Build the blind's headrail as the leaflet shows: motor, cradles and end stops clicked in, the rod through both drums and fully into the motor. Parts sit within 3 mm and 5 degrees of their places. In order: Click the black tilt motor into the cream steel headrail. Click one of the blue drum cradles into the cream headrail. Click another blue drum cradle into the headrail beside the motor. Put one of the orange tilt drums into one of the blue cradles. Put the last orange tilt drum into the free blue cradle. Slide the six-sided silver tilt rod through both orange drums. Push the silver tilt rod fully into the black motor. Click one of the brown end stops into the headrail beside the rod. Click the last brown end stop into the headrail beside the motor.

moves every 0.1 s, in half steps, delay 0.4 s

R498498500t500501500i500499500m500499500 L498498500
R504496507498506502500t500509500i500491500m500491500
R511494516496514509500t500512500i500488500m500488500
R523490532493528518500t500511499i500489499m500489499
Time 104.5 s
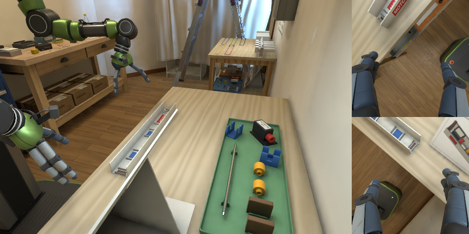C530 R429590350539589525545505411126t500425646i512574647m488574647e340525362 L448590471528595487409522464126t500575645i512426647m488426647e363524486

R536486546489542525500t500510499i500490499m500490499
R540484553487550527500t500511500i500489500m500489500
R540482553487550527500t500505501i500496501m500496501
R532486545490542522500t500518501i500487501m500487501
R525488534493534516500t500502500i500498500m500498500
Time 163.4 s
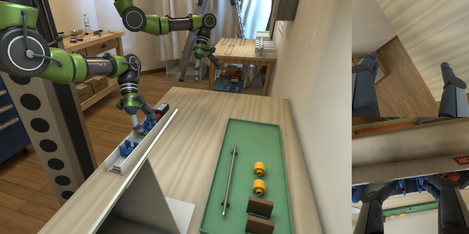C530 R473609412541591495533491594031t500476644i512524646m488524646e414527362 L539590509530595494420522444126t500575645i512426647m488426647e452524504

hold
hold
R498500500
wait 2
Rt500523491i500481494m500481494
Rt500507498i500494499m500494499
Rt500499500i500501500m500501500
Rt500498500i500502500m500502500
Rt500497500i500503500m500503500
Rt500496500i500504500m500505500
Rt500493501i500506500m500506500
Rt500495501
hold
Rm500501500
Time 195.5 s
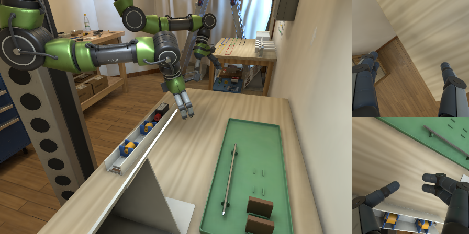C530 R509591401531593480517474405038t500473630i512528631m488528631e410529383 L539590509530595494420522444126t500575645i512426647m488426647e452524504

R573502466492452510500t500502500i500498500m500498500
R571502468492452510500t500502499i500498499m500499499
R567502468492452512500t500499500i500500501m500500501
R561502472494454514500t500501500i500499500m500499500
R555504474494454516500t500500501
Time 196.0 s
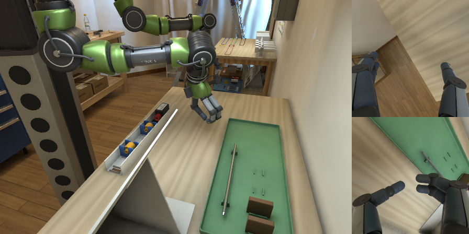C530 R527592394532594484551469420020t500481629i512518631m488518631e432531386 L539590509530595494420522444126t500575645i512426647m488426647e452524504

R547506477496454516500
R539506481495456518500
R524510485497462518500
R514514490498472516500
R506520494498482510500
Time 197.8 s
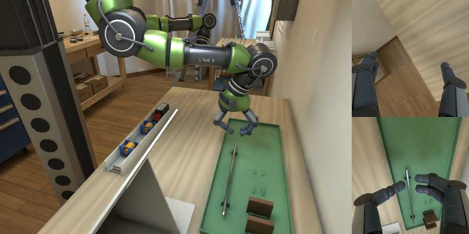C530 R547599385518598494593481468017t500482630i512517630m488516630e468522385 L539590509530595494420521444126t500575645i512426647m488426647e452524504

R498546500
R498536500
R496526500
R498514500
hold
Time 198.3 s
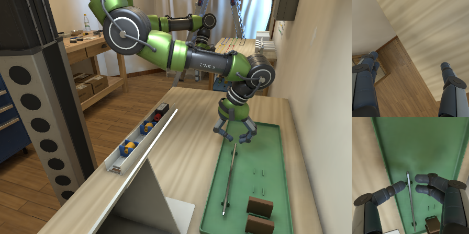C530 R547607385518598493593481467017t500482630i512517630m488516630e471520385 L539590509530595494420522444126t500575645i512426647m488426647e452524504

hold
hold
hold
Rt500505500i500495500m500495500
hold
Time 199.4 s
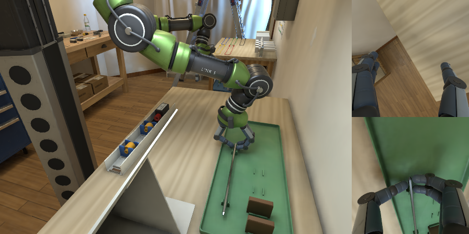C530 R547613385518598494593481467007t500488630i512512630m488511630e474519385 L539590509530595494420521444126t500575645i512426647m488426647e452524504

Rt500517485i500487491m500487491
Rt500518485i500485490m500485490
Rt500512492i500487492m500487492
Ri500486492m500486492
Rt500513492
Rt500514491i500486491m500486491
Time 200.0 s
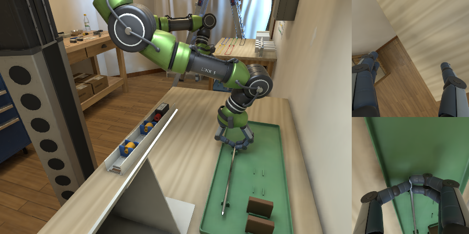C530 R547613385518598494593481467000t500494626i512508629m488508629e474519385 L539590509530595494420522444126t500575645i512426647m488426647e452524504

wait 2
R498486500
R498472500
R498458500
R498452500
R498450500500502498500t500513491i500485490m500485489
R498448506
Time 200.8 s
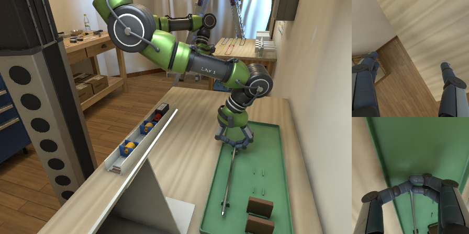C530 R547612385518598494593481468000t500494626i512508630m488508630e474519385 L539590509530595494420521444126t500575645i512426647m488426647e452524504

R505448522496502492500
R511448540494500486500
R516446556493500482500
R516444562493500480500
R514450558495500482500
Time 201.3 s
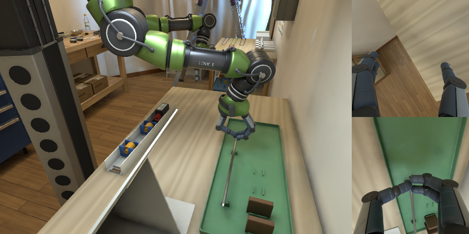C530 R547602386519598494592480467000t500494626i512507630m488508630e469521385 L539590509530595494420522444126t500575645i512426647m488426647e452524504

R511458546494500486500
R505474528
R502486514498498496500t500513492i500485489
hold
hold
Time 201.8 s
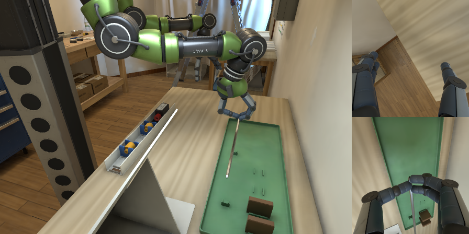C530 R551591397531594489589467468000t500494626i512507630m488508630e463524389 L539590509530595494420521444126t500575645i512426647m488426647e452524504

hold
hold
B495504500
Rt500512493m500485488 B485510500
B475516500
B466522500
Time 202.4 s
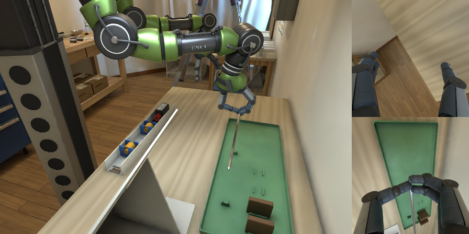C530 R551589400534593489588464469000t500494627i512507630m488507630e462524390 L539590509530595494420522444126t500575645i512426647m488426647e452524504

B458528499
B451532499
R498498502 B448534500
B447535500
B448534499
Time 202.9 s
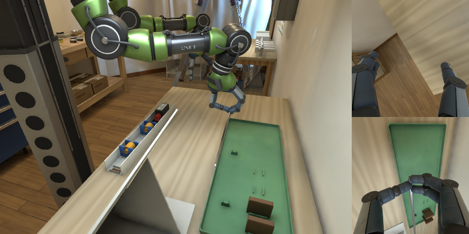C530 R542589404534593489588465469000t500494627i512507630m488507630e451525396 L529590514530595494420521444126t500575645i512426647m488426647e441525509

B450533499
Rt500512494i500485488m500484487 B455530500
B461525500
B469520500
B479514500
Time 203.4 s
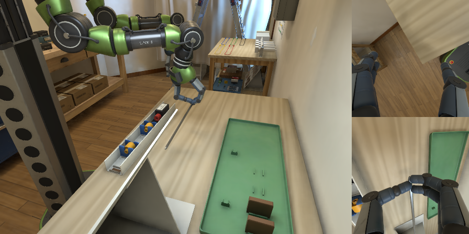C530 R511589421534593488588464469000t500494627i512507630m488507630e422524411 L499590530530595493420521444126t500575645i512426647m488426647e413524525

B490507500
hold
hold
hold
hold
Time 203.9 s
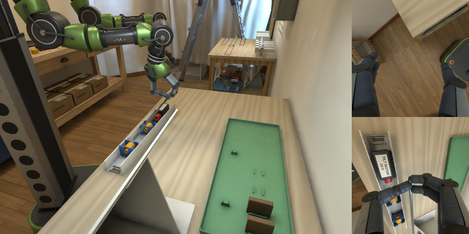C530 R491588432534593488588464469000t500494627i512507630m488507630e402524423 L478590542530595493420522444126t500575645i512426647m488426647e393524536

hold
hold
Rt500511494i500484487m500484486
hold
hold
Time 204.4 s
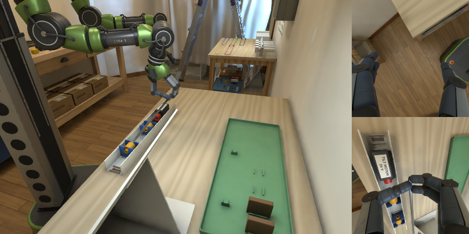C530 R492589431534593489588464468000t500494627i512507630m488507630e402524423 L480590541530595494420521444126t500575645i512426647m488426647e392524536

hold
hold
hold
R494498498500502500500
R490498484502510500500
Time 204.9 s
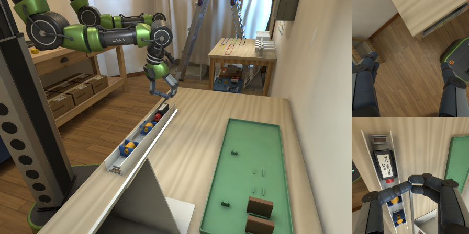C530 R491589432534593488588464469000t500494627i512507630m488507630e402524423 L479590542530595493420521444126t500575645i512426647m488426647e392524537

R485500464506522502500t500511495m500484485
R474500437512540502500
R462502415518554504500
R450502401520566505500
R447500391522570505500
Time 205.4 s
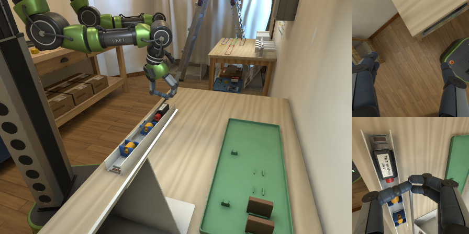C530 R490589431534593488587464467000t500494627i512507630m488507630e401524423 L479590542530595493420522444126t500575645i512426647m488426647e392524536

R445500389520574507500
R445500387520574506500
R447502387518574506500
R445502387518576506500t500510496
R445500389516576506500
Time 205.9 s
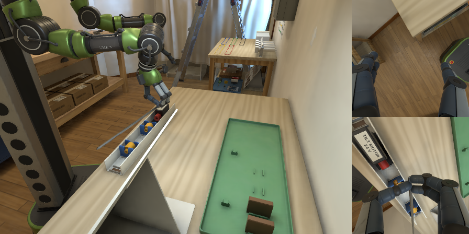C530 R483589414527596488569473433000t500494627i512507630m488507630e394527417 L479590542530595493420521444126t500575645i512426647m488426647e392524536

R443500389516576506500
R445500391514576506500
R445500391512576506500
R445500391510576508500
R443500391510576508500
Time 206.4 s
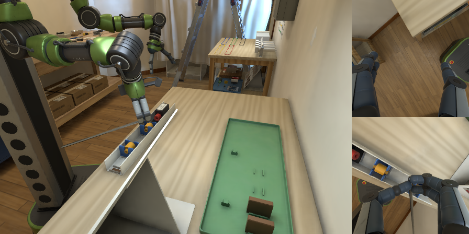C530 R472590390516598491524487404000t500494627i512507630m488507630e387528411 L479590542530595493420521444126t500575645i512426647m488426647e392524536

R443500389508576510500
R443500391506576510500
R443500391506576510500i500484486m500483484
R443500393504576510500
R445500393504578512500
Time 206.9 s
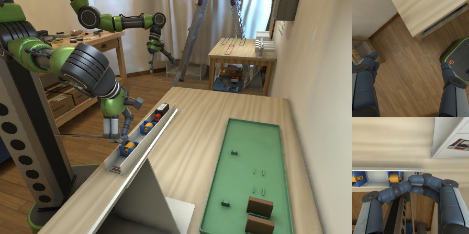C530 R460590367507600494469496405000t500494627i512507630m488507630e383528407 L479590542530595493420522444126t500575645i512426647m488426647e392524536

R445500395502578512500
R445502399502576512500
R446502401500576512500t500509497
R448504405498576514500
R450506409498576514500
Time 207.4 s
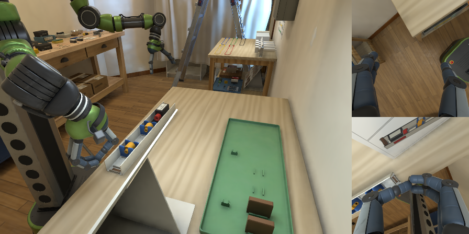C530 R449591344497600498423496436000t500494627i512507630m488507630e383528400 L479590541530595494420522444126t500575645i512426647m488426647e392524536

R454512417498576514500
R458516427498574512500
R467518443498568510500
R477520459496556508500
R487528480498538506500
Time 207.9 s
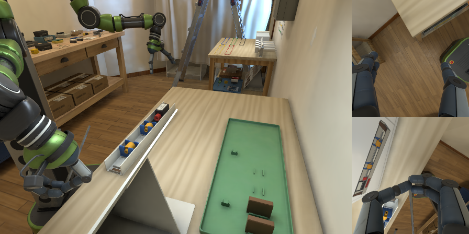C530 R438592323488599503402488486000t500494628i512507630m488507630e383525392 L479590541530595494420522444126t500575645i512426647m488426647e392524536

R492532492
R496524500
R498512502
hold
hold
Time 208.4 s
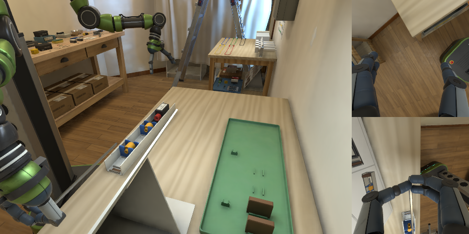C530 R432597311483598509407481531000t500494628i512507630m488507630e385523387 L479590541530595494420522444126t500575645i512426647m488426647e392524536

hold
Rt500509497i500483485m500483483
hold
hold
hold
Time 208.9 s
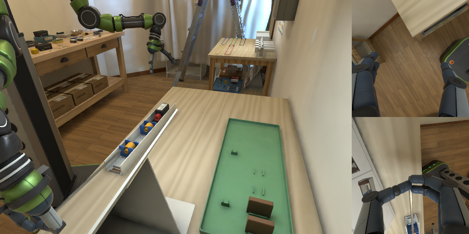C530 R431600311483598509408481534000t500494628i512507630m488507630e385523386 L479590541530595494420522444126t500575645i512426647m488426647e392524536

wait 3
R502504508502498498500
R506512512504496496500
R510524514504496496500
R510532512504496496500
R506536508504498496500
R502532506
R500524502
R498516502m500482482
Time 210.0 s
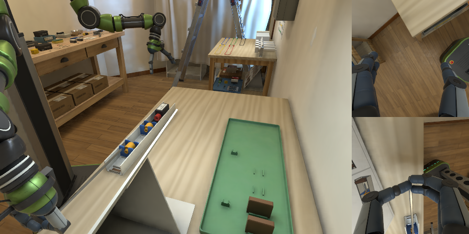C530 R433603312484598510407481532000t500494628i512507630m488507630e385523386 L479590541530595494420522444126t500575645i512426647m488426647e392524536

R498508502
hold
R498500502
hold
hold
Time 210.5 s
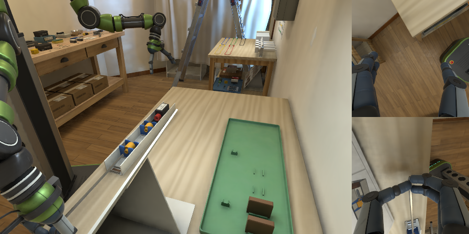C530 R434609313485598512407482531000t500494628i512507630m488507630e387521383 L479590541530595494420522444126t500575645i512426647m488426647e392524536

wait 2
R500496502498498500500
R500496504498496500500
R500498506
R500498508
R500498508
R502498510
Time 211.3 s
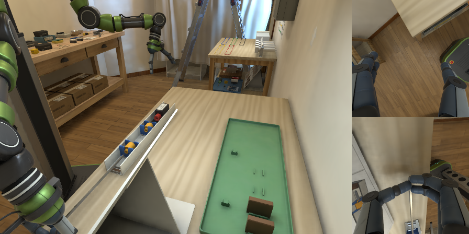C530 R434610313485598511407482531000t500494628i512507630m488507630e387521383 L479590541530595494420522444126t500575645i512426647m488426647e392524536

R502496510
R502496512
R502496514
R504498516
R505498520
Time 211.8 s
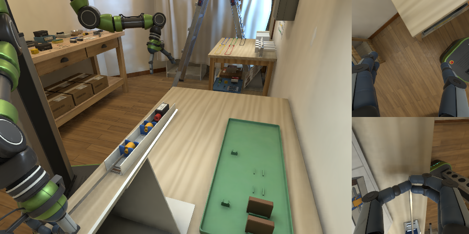C530 R434610314485598511406482530000t500494628i512507630m488507630e387522384 L479590541530595494420522444126t500575645i512426647m488426647e392524536

R507498524i500483484m500482481
R509498530
R509498532
R505498526
hold
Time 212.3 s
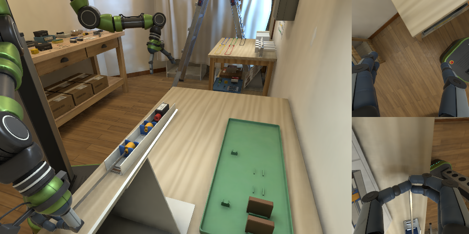C530 R435610317485598510406482530000t500494628i512507630m488507630e386523387 L479590541530595494420522444126t500575645i512426647m488426647e392524536

hold
hold
hold
R502498510
R507498520500502498500
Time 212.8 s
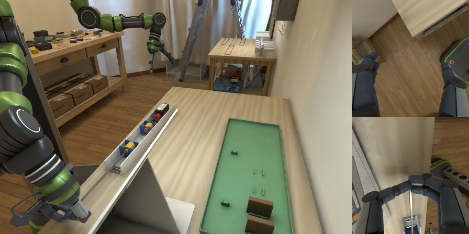C530 R437610322485598511406482530000t500494628i512507630m488507630e385525391 L479590541530595494420522444126t500575645i512426647m488426647e392524536

R511498532
R515498542
R517498552500500500500
R521498559
R520498561
R521498559
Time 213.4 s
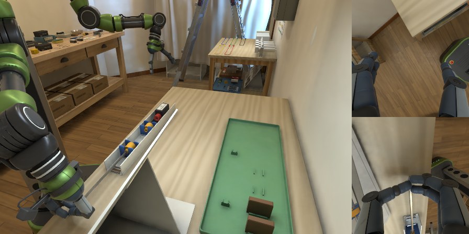C530 R438610325485598511406483531000t500494628i512507630m488507630e385525393 L479590541530595494420522444126t500575645i512426647m488426647e392524536

R519498554
R515498548
R513498540
R509498534
R507498528
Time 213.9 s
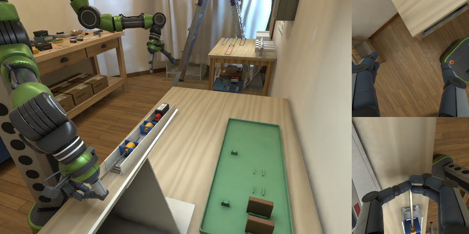C530 R443610337485598510406483531000t500494628i512507630m488507630e382528400 L479590541530595494420522444126t500575645i512426647m488426647e392524536

R507498524
R507498522
R505498520m500482480
R505498522
R507498526
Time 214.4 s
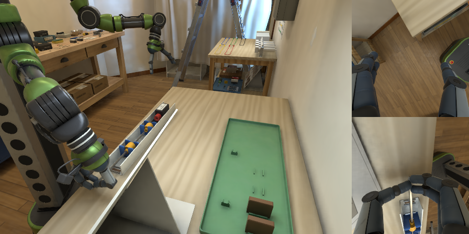C530 R445610345485598510406483531000t500494628i512507630m488507630e381529405 L479590541530595494420522444126t500575645i512426647m488426647e392524536

R509498530
R509498530
R509498528
R507498526
hold
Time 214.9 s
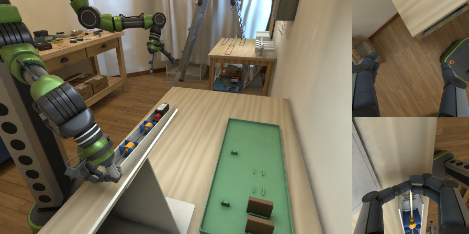C530 R447610349485598511406482531000t500494628i512507630m488507630e380529407 L479590541530595494420522444126t500575645i512426647m488426647e392524536

R502498510
hold
hold
hold
Rt500507498i500487489m500486487
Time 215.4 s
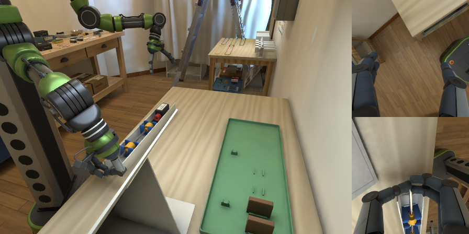C530 R449610354485598510406483531000t500494628i512507630m488507630e378529409 L479590542530595494420522444126t500575645i512426647m488426647e392524536

R498498500t500502499i500495496m500494495
Rt500499500i500501500m500501500
Rt500498500i500502500m500502500
Rt500497500i500503500m500503500
Rt500496500i500504500m500504500
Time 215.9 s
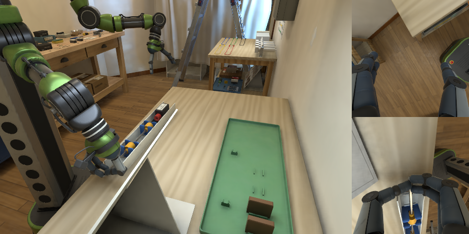C530 R449610355485598511406483531000t500494628i512507630m488507630e378529409 L479590541530595494420522444126t500575645i512426647m488426647e392524536

Rt500487501i500512500m500512500
Rt500481501i500517500m500518500
hold
hold
hold
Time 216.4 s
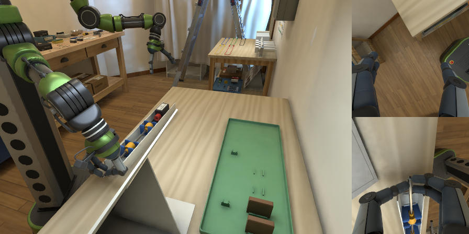C530 R449610355485598511406483531005t500489628i512512630m488511630e378529409 L479590542530595494420522444126t500575645i512426647m488426647e392524536

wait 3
R498498500
R496498496
R492498490498500496500
R490498482496502494500
R487500476494502492500
R483500472492504490500
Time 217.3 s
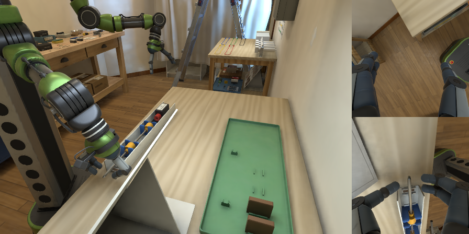C530 R449610355485598511406483531040t500471629i512528630m488528630e378529409 L479590542530595494420522444126t500575645i512426647m488426647e392524536

R477500473490504488500
R470502485488504486500
R466504497488504486500
R466506507490502488500
R470506511492502490500
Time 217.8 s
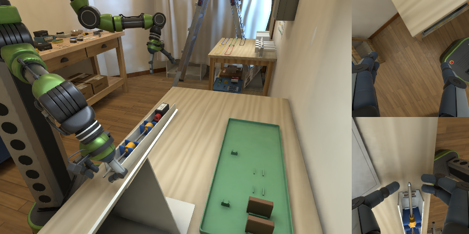C530 R448610351489599508406487532040t500471629i512528630m488528630e377530410 L479590542530595494420522444126t500575645i512426647m488426647e392524536

R482504514
R494502516
R501500520
R505500524
R509500528
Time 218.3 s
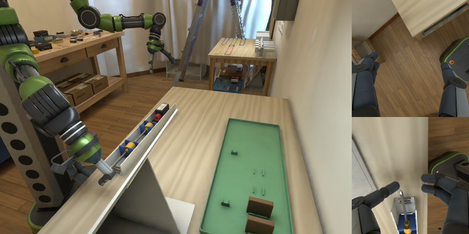C530 R442611349499600501406498535040t500471629i512528630m488528630e370531416 L479590542530595494420522444126t500575645i512426647m488426647e392524536

R509500532
R511498536
R511498536
R511498534
R511498532
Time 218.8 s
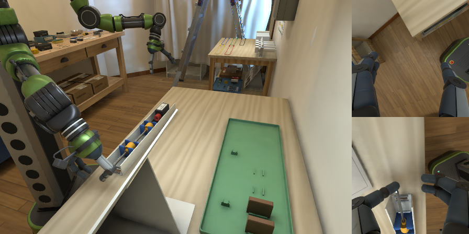C530 R442612353500600500406500535040t500471629i512528630m488528630e368531419 L479590541530595494420522444126t500575645i512426647m488426647e392524536

R509498528
R507500524
R505500520
R506500518
R506498516
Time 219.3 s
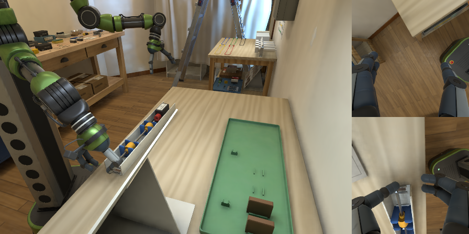C530 R445611361500600500406500535040t500471629i512528630m488528630e366531421 L479590542530595494420522444126t500575645i512426647m488426647e392524536

R504498516
R504498516
R504498518
R506498516
R504500514
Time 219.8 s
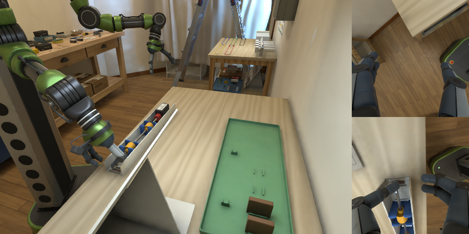C530 R446612365500600500406500535040t500471629i512528630m488528630e364530422 L479590542530595494420522444126t500575645i512426647m488426647e392524536

R502500510
R502500510
hold
Rt500500501
hold
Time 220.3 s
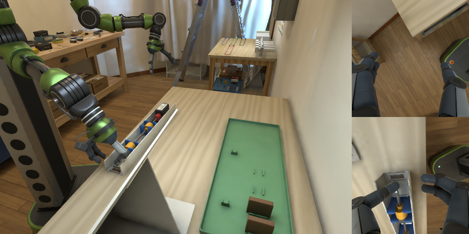C530 R448611368500600500406500535040t500471629i512528630m488528630e363530422 L479590542530595494420522444126t500575645i512426647m488426647e392524536

hold
R496498498
R496496494
R496488494
R496476496
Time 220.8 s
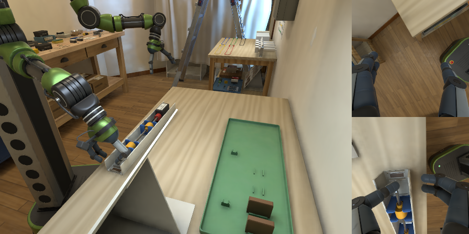C530 R448612369500600500406500535040t500471629i512528630m488528630e363530422 L479590541530595494420522444126t500575645i512426647m488426647e392524536

R498464498
R498454500
R498446500
R498444500
R498448500
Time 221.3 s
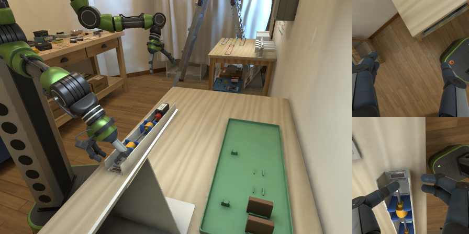C530 R448610369500600500406500535040t500471630i512528630m488528630e363530422 L479590542530595494420522444126t500575645i512426647m488426647e392524536

R498454500
R498468500
hold
hold
hold
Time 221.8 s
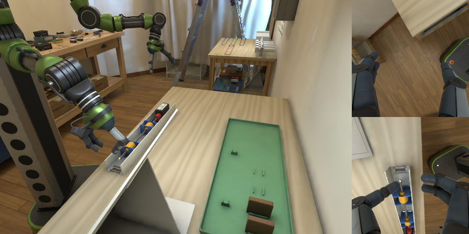C530 R448600369500600500406500535040t500471630i512528630m488528630e361530424 L479590542530595494420522444126t500575645i512426647m488426647e392524536

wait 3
R498500500
hold
hold
Rt500498502i500502503m500502503
Rt500488510i500512510m500511510
Rt500471516i500528516m500528516
Rt500462513i500534513m500534513
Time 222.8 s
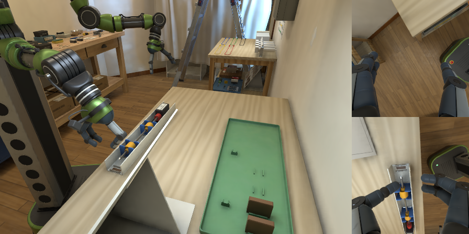C530 R448596368500600500406500535040t500471630i512528630m488528630e361530424 L479590542530595494420522444126t500575645i512426647m488426647e392524536

Rt500469505i500529506m500529506
Rt500483500
Rt500492499i500510499m500510499
hold
hold
R498496498496490502500t500509500i500490500m500490500
